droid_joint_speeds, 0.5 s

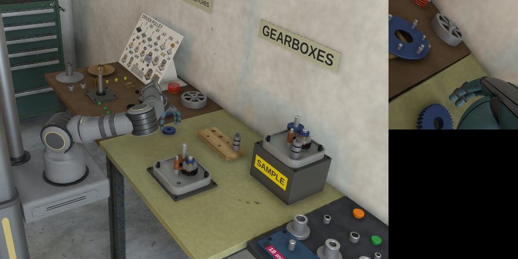R joints 40 75 83 106 -112 60 66, 544 151 34, 0 0 -100, 99 17 0, 65, tips 13 0 105, 20 78 106, 6 78 105. Torso joints 539. Base. Camera -259 -1198 947, 49 71 -51, 84 -54 6

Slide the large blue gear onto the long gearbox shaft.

[-0.02, 0.03, -0.08, 0.00, -0.07, -0.05, 0.06, 0.19, 0.000, 0.000, 0.000, 0.000, 0.000, 0.000, 0.000, 0.000, 0.000, 0.000, 0.000, 0.000, 0.000]
